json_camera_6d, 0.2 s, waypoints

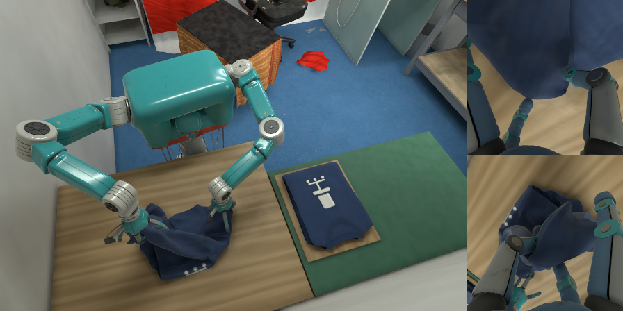R -299 261 873, 5 69 72, -20 -70 68, 2, tips 0 -8 122, 77 0 122, 0 7 126, -75 0 122. L -47 230 1135, 1 50 86, -97 21 -11, 51, tips 0 33 123, 96 0 108, 0 -32 123, -96 0 109. Base. Camera 1132, 0 -50 -86
{"right": {"position": [-0.299, 0.261, 0.873], "rotation": [-0.978, 0.180, -0.102, -0.201, -0.702, 0.684], "gripper": 0.002, "thumb": [0.000, -0.008, 0.122], "index": [0.077, 0.000, 0.122], "middle": [0.000, 0.007, 0.126], "ring": [-0.075, 0.000, 0.122]}, "left": {"position": [-0.047, 0.230, 1.135], "rotation": [0.235, 0.838, -0.492, -0.972, 0.207, -0.111], "gripper": 0.051, "thumb": [0.000, 0.033, 0.123], "index": [0.096, 0.000, 0.108], "middle": [0.000, -0.032, 0.123], "ring": [-0.096, 0.000, 0.109]}, "base": [0.000, 0.000, 0.000]}

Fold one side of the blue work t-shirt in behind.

{"right": {"position": [-0.299, 0.261, 0.873], "rotation": [-0.980, 0.173, -0.095, -0.190, -0.706, 0.682], "gripper": 0.000, "thumb": [0.000, 0.022, 0.097], "index": [0.076, 0.000, 0.122], "middle": [0.000, -0.036, 0.075], "ring": [-0.076, 0.000, 0.121]}, "left": {"position": [-0.048, 0.231, 1.136], "rotation": [0.233, 0.838, -0.493, -0.972, 0.206, -0.110], "gripper": 0.052, "thumb": [0.000, 0.033, 0.123], "index": [0.096, 0.000, 0.108], "middle": [0.000, -0.033, 0.123], "ring": [-0.095, 0.000, 0.109]}, "base": [0.000, 0.000, 0.000]}
